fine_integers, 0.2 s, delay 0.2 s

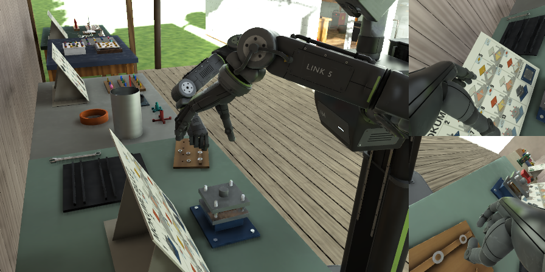R 491 -170 54, 0 0 -100, -33 94 0, 11, tips 14 22 91, 15 57 91, 5 37 62, -8 34 56, -18 33 50. L 538 271 313, 0 0 -100, -94 34 0, 81, tips 13 10 103, 18 -89 104, 3 -90 105, -11 -90 102, -24 -88 86. Base. Camera 641 927 619, -13 -90 -42, -99 15 0
49102,-16958,5448,-5253,30971,-47,1150,1396,2248,9094,1456,5664,9123,528,3652,6237,-806,3353,5575,-1782,3263,5041,53840,27113,31258,-18013,25723,4,8060,1263,1034,10330,1773,-8905,10425,337,-8955,10524,-1054,-9011,10210,-2367,-8789,8573,0,0,0

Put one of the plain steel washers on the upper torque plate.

49104,-16994,4966,362,31371,20,1146,1409,2188,9077,1399,5632,9162,449,3659,6257,-807,3355,5583,-1764,3263,5048,53846,27125,31240,-18016,25721,3,8060,1263,1034,10330,1774,-8905,10425,338,-8955,10524,-1054,-9011,10210,-2367,-8788,8573,-11,15,-5
